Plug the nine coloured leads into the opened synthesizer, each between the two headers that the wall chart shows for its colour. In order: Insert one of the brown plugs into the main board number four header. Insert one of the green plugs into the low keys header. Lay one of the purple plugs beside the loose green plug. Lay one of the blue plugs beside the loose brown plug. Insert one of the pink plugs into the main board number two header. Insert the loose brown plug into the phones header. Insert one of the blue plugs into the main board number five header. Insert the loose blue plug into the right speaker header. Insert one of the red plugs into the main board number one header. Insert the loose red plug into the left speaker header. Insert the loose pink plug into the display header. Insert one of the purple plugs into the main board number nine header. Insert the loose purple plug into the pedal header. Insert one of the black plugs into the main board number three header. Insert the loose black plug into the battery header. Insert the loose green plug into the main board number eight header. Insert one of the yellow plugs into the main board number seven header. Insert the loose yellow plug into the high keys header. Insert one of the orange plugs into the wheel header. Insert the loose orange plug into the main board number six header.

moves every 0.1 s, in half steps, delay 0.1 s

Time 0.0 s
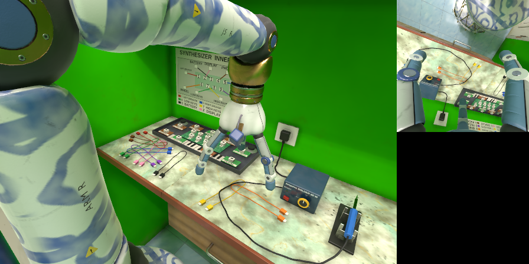C528 R523572346500600500432500573142t500418647i571541647m429541647e468501286

hold
R500506500t500506500i495497500m505497500
R500518500t500512500i490494500m510494500
R500522500t500511500i490494500m510494500
R500520500t500509499i491495499m509495499
R500512500t500506500i491495500m509495500
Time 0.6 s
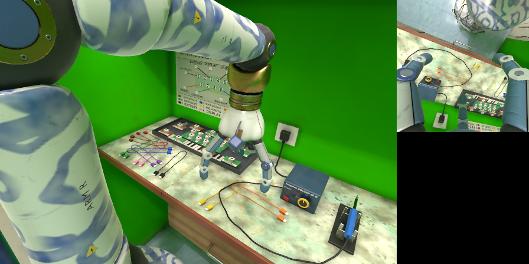C528 R523575346500600500432500573124t500430647i560535647m440535647e468501287

R500506500t500505500i490495500m510495500
Rt500506500i490494500m510494500
Rt500507500i490494500m510494500
Rt500508500i490494500m510494500
Rt500508500i490494500m510494500
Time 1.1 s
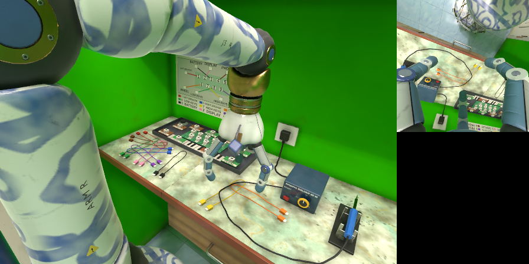C528 R523577346500600500432500573094t500440647i546526647m454526647e468501287

Rt500508500i490494500m510494500 B501505500
Rt500508500i490494500m510494500 B503514500
Rt500508500i489494500m511494500 B506524500
Rt500511500i489494500m511494500 B509534500
Rt500512500i489494500m511494500 B510542500
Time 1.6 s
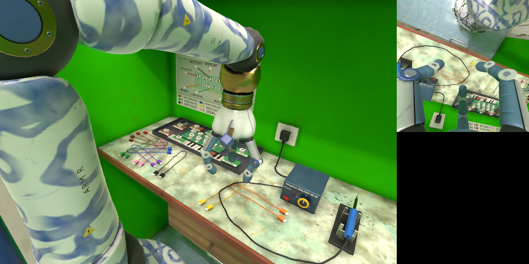C528 R519577352500600500432500573062t500453647i531518647m469518647e465501292

Rt500512500i489494500m511494500 B512548500
Rt500512500i490494500m510494500 B513553500
Rt500513500i495497500m505497500 B513555500
Rt500513500i496498500m504498500 B513556500
Rt500506499i496497498m504497498 B513552501
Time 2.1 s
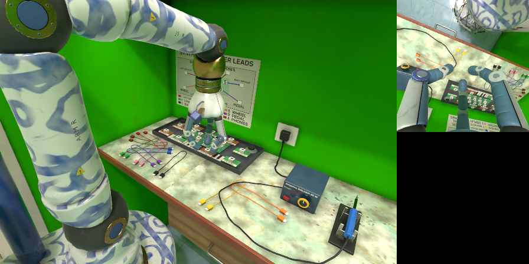C528 R505577377500600500432500573029t500473647i517510647m483510647e452501316

Rt500511495i484490491m516490491 B512548500
Rt500504500i500500499m500500499 B510541500
Rt500507498i493496497m507496497 B508534500
Rt500513495i487493492m513493492 B506524500
Rt500498501i505503502m495503502 B503513500
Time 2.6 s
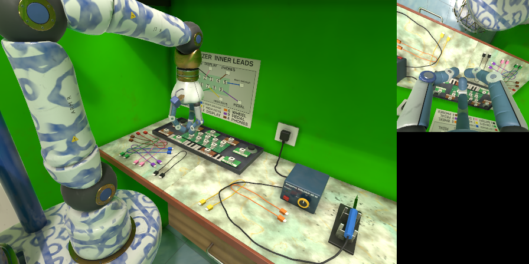C528 R494577398500600499432501573008t500485644i509505643m491505643e440501337

Ri510506505m490506505
Rt500493504
hold
hold
hold
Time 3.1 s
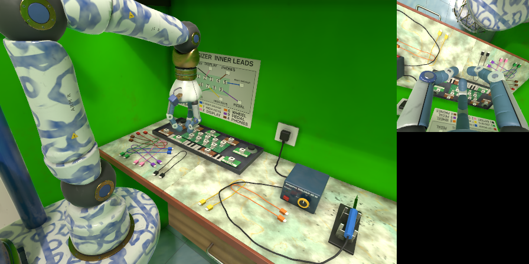C528 R493577399500600500432500573020t500482647i516509647m484509647e438501340

hold
R492506510501508503500
R483512521500516504500
R472522534502528505500
R461528545502538507500
R453532555502548511500
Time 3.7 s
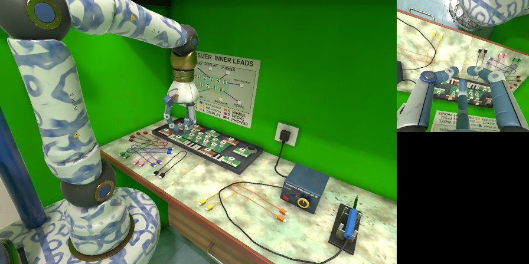C528 R489579403498600500441498581021t500482647i516509647m484509647e439501342

R449536560501556513500
R450534558501558515500
R452530557500558517500
R456528554498558516500
R457526550497558518500
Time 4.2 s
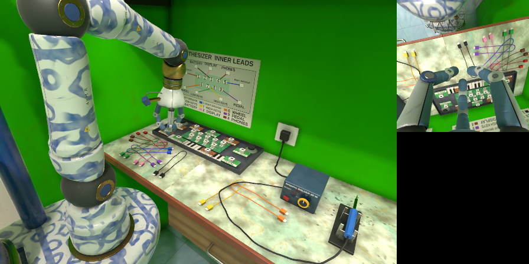C528 R476588419487599504488495599021t500482647i516509647m484509647e443501351

R457524550497560518500
R459524551495558518500
R459524551495558518500
R459524551493558519500
R458522548493556519500
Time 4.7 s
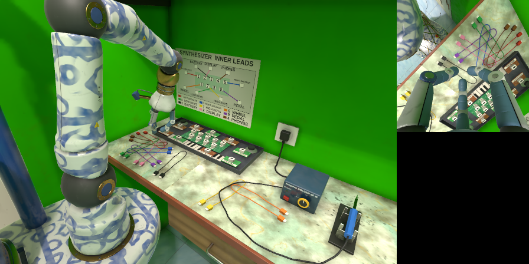C528 R464595433475596509542502591021t500482647i516509647m484509647e447502360

R459524551490556520500
R459524551489556522500
R459524551489556522500
R460524549488556521500
R458524548485556522500
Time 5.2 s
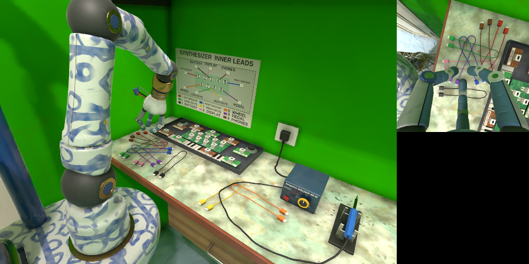C528 R452602447465592515580521556021t500482647i516509647m484509647e450505370

R460526549487554523500
R460526549486554525500
R460530547484554524500
R461534545484552524500
R464540542484550524500
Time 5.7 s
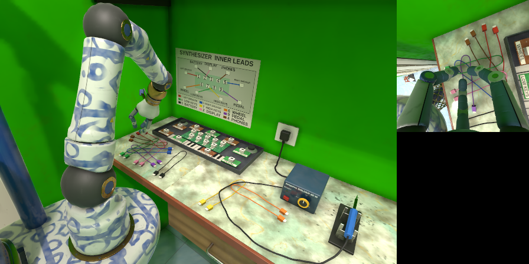C528 R441609460455587522589544507021t500482647i516509647m484509647e452509381

R471544536482546523500
R478540530485538522500
R482534523489530517500
R488524515492522510500
R493516508495514507500
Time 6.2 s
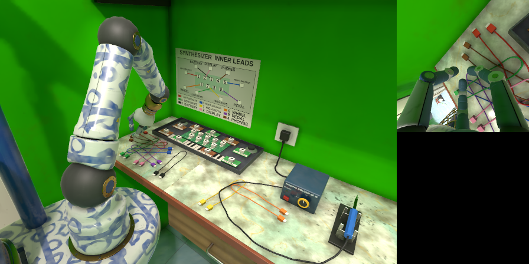C528 R433620469448581528574559467021t500482647i516509647m484509647e454515392

R499508504
hold
R500498500
hold
hold
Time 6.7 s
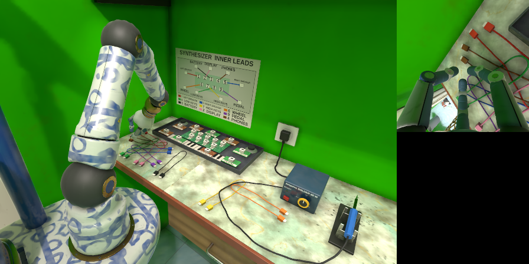C528 R432622471448580529570560461021t500482647i516509647m484509647e454517393

hold
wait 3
R495504507502500505500
R488510515505498510500
R481516521508498514500
R478520524511498517500
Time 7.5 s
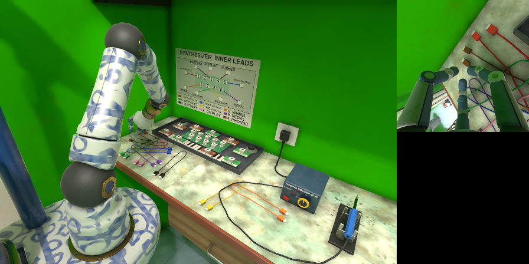C528 R430623473443577531567564463021t500482647i516509647m484509647e456518395

R481522521509498516500
R486522514508496514500
R491518507506498511500
R492512503505500508500e510516513
R497508501
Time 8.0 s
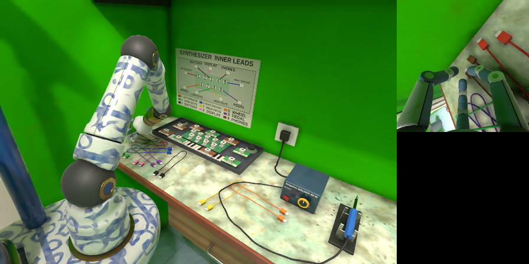C528 R426628477434567534559574469021t500482647i516509647m484509647e462525402

hold
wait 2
R500500500
R500504500
R500508500
R500510500
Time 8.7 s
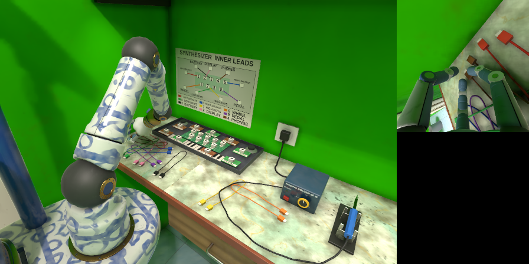C528 R425630477433566535558575470021t500482647i516509647m484509647e463526403

R501508498
R501508498
R500508500
R500510500
R500508500
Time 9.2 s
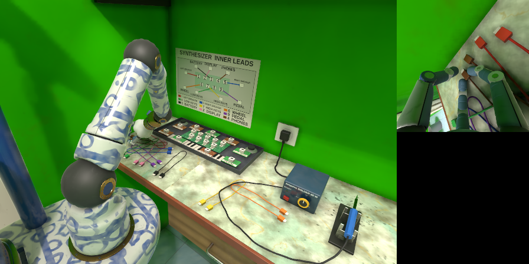C528 R425632477433566535558575470021t500482647i516509647m484509647e463528404

R500498500
Ri500503501m500503501
hold
Rm500501500
hold
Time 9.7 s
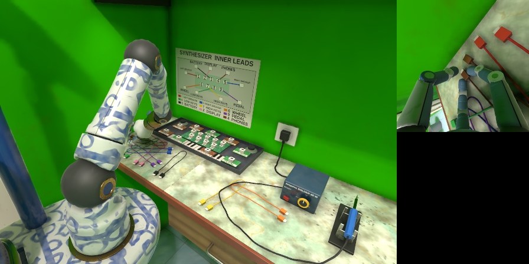C528 R425632477433566535558575470021t500482647i516509647m484509646e463528404

Rm500501500
hold
R498498499
R498498499499502502500i500502500
R498500499i500501500
R500504500
hold
Ri500501500
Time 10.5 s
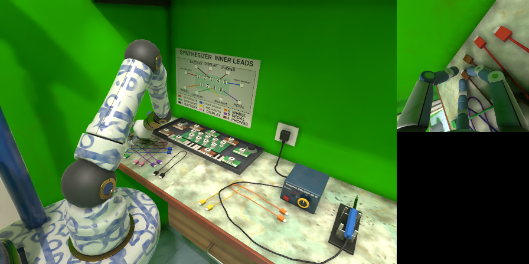C528 R425632477433565535557576469020t500482647i516508646m484509646e464528404

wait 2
R500504500500498500500t500505499i497499500m503499500
R500506500t500506499i496499500m504498500
R499506502t500505500
R499506502t500499500i499501500m501501500
Rt500503498i494499497m507499497
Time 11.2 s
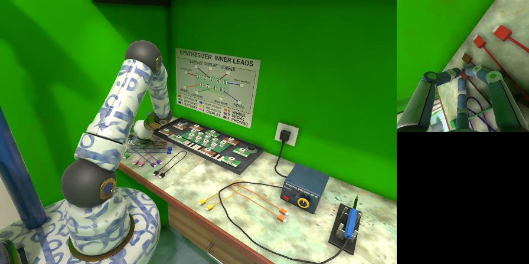C528 R426633477433565535558576469012t500487646i513505646m486506646e464529404

Rt500509496i488496494m513496494
Rt500514494i482493491m519493490
Rt500510495m518493490
R500500500502498501500
Ri482494491
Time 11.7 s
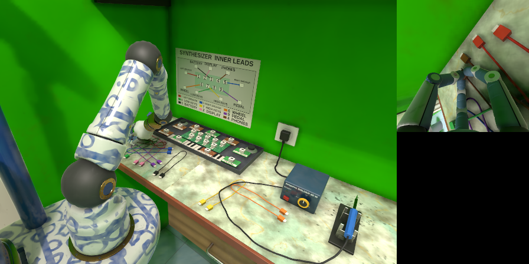C528 R425634477433565535558576469004t500495643i512502645m488503645e464529405

R500500500500500500500
hold
R498498499501500498500t500506497i482495490m519494490
R500490500503496493500i481494489
R500480500507494488500
